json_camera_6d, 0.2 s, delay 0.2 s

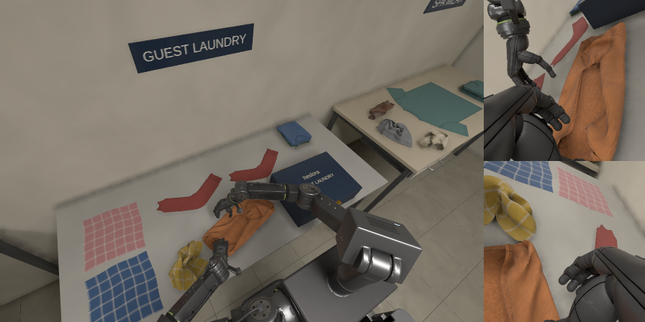R -88 275 1095, 6 76 65, -100 0 8, 44, tips 13 11 104, 18 67 105, 3 67 105, -10 68 102, -23 69 92. L -78 406 981, -4 53 84, -5 84 -54, 44, tips 13 -11 104, 18 -67 105, 3 -67 105, -11 -68 102, -23 -70 92. Base. Camera 1116, 5 -64 -77
{"right": {"position": [-0.088, 0.275, 1.095], "rotation": [-0.058, 0.648, -0.760, -0.997, 0.005, 0.080], "gripper": 0.044, "thumb": [0.013, 0.011, 0.104], "index": [0.018, 0.067, 0.105], "middle": [0.003, 0.067, 0.105], "ring": [-0.010, 0.068, 0.102], "little": [-0.023, 0.069, 0.092]}, "left": {"position": [-0.078, 0.406, 0.981], "rotation": [0.998, 0.066, 0.010, -0.050, 0.842, -0.536], "gripper": 0.044, "thumb": [0.013, -0.011, 0.104], "index": [0.018, -0.067, 0.105], "middle": [0.003, -0.067, 0.105], "ring": [-0.011, -0.068, 0.102], "little": [-0.023, -0.070, 0.092]}, "base": [0.000, 0.000, 0.000]}

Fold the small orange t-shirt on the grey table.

{"right": {"position": [-0.147, 0.335, 1.079], "rotation": [-0.056, 0.647, -0.761, -0.997, -0.001, 0.073], "gripper": 0.043, "thumb": [0.013, 0.011, 0.104], "index": [0.018, 0.068, 0.105], "middle": [0.003, 0.068, 0.105], "ring": [-0.010, 0.068, 0.102], "little": [-0.023, 0.069, 0.092]}, "left": {"position": [-0.068, 0.421, 1.010], "rotation": [0.998, -0.014, 0.065, 0.045, 0.864, -0.501], "gripper": 0.043, "thumb": [0.013, -0.011, 0.104], "index": [0.018, -0.067, 0.105], "middle": [0.003, -0.067, 0.105], "ring": [-0.011, -0.068, 0.102], "little": [-0.023, -0.070, 0.092]}, "base": [0.000, 0.000, 0.000]}
